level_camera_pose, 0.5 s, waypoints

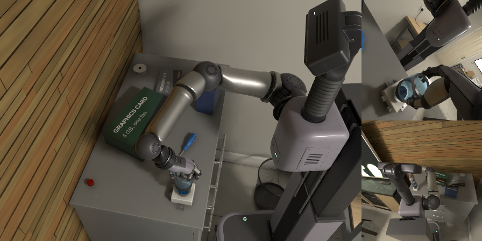R 14 928 558, 0 100 0, 100 0 3, 50, tips 13 8 105, 20 71 105, 5 70 105, -8 37 47. Base. Camera 1048, 0 76 65, 100 -1 0
R503732390500600500600500503050t500500500i500500500m500500500r500500500 B500500500

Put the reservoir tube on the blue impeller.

R504735389500600500600500509036t500508500i500496500m500496499
